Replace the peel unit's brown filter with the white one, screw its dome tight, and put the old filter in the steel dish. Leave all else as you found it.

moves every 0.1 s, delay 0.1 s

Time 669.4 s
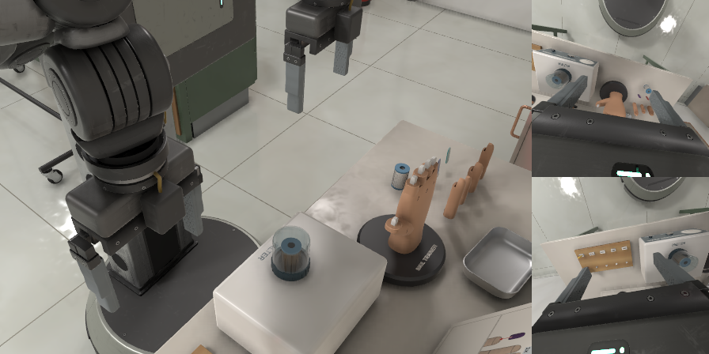C542 R477603334500600500560500580110e420528313 L525593402500600500560500580110e564519449

hold
B500500494
B500500479
R499500500 B500500460
B500500446
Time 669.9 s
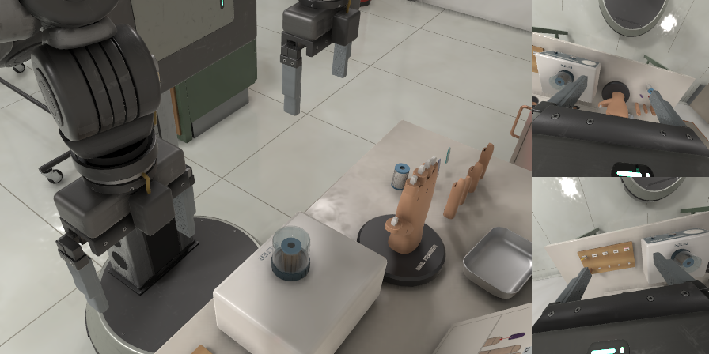C542 R472603333500600500563500578110e417528314 L523593400500600500563500578110e564519446

R497500499 B500500442
L498500499 B500500447
B500500461
B500500480
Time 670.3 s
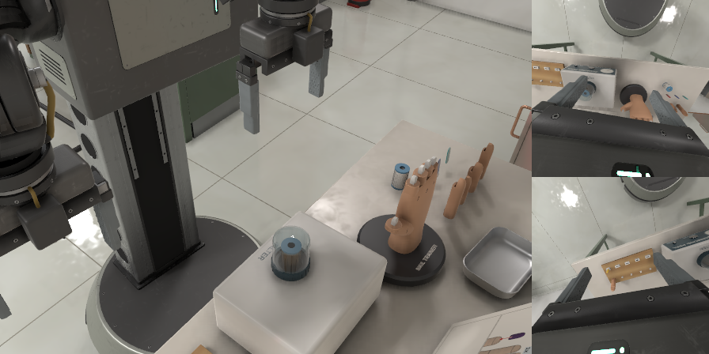C542 R451603331500600500574500567110e394528321 L511593389500600500574500567110e560519429

R502500501 L503500502
hold
R502500500
hold
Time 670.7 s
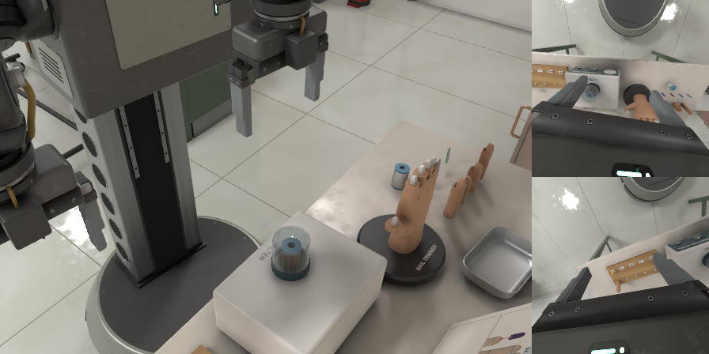C542 R449603331500600500575500566110e389528323 L511593388500600500575500566110e559519425

hold
hold
hold
R507500503500499500500e506493501 L503501502500493500500e501495504
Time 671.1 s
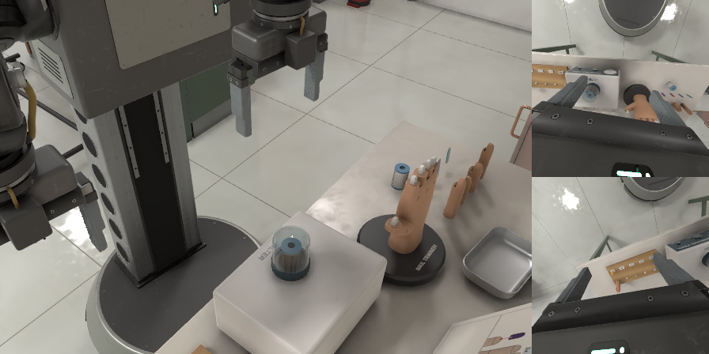C542 R449603331500600500575500566110e390528323 L511593388500600500575500566110e559519425

R515500506500497500492e515485503 L506501505500485500490e502490509
R529499511500495500500e531473507 L511503509500470500500e504481518
R541498516500493500485e544466511 L516504513500457500482e505475525
R552497520500492500500e555470511 L521505516500445500500e508476527
